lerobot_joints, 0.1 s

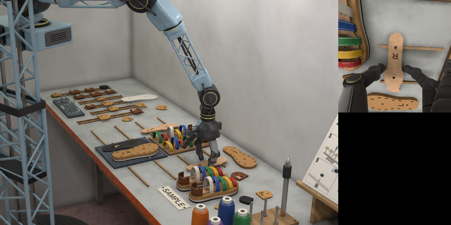R joints 76 79 13 76 -27 28 -115, 342 -678 35, 0 1 -100, 41 91 1, 49, tips 0 -37 176, 30 124 157, 0 35 178, -30 123 159. Torso joints 790. Base. Camera -1354 -1748 1020, 75 56 -36, 60 -80 1
{"j1.pos": 75.9, "j2.pos": 79.2, "j3.pos": 12.8, "j4.pos": 76.1, "j5.pos": -26.9, "j6.pos": 27.9, "j7.pos": -114.7, "grip.pos": 32, "thumb_x.pos": 0.0, "thumb_y.pos": -37.3, "thumb_z.pos": 176.0, "index_x.pos": 30.3, "index_y.pos": 124.5, "index_z.pos": 157.0, "middle_x.pos": 0.0, "middle_y.pos": 34.8, "middle_z.pos": 178.0, "ring_x.pos": -30.3, "ring_y.pos": 122.9, "ring_z.pos": 158.7, "t1.pos": 790.1, "forward.pos": 0.0, "left.pos": 0.0, "turn_left.pos": 0.0}

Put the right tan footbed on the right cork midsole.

{"j1.pos": 75.2, "j2.pos": 80.6, "j3.pos": 12.1, "j4.pos": 75.0, "j5.pos": -27.1, "j6.pos": 27.5, "j7.pos": -114.2, "grip.pos": 32, "thumb_x.pos": 0.0, "thumb_y.pos": -37.4, "thumb_z.pos": 175.8, "index_x.pos": 30.3, "index_y.pos": 124.6, "index_z.pos": 156.1, "middle_x.pos": 0.0, "middle_y.pos": 34.8, "middle_z.pos": 178.1, "ring_x.pos": -30.3, "ring_y.pos": 125.3, "ring_z.pos": 156.3, "t1.pos": 790.1, "forward.pos": 0.1, "left.pos": 0.0, "turn_left.pos": 0.0}
